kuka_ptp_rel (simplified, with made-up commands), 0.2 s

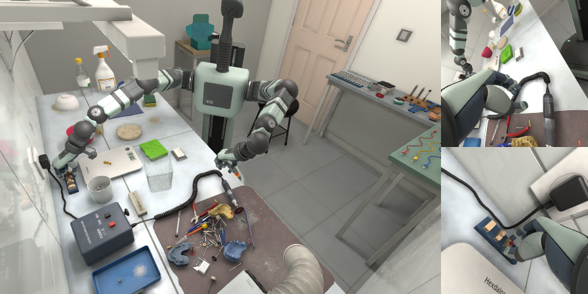R joints 110 7 -38 52 -15 -27 46, 670 -466 25, 0 0 -100, 70 -72 0, 8, tips 13 24 105, 13 54 106, 6 37 56, -8 34 50. L joints 123 18 37 64 12 -75 -110, 554 112 114, 0 0 -100, 35 94 0, 24, tips 12 -21 105, 20 -58 105, 5 -58 105, -8 -34 55. Torso joints 576. Base. Camera 1197 128 728, -78 -6 -62, -16 98 11

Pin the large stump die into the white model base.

R: PTP_REL {A1 0.51, A2 -0.10, A3 -0.11, A4 0.30, A5 -0.12, A6 -0.19, A7 -0.13}
R: GRIP(0.0)
R: SET_ring({ring_x 0.0, ring_y 0.5, ring_z -1.0})
L: GRIP(24.1)
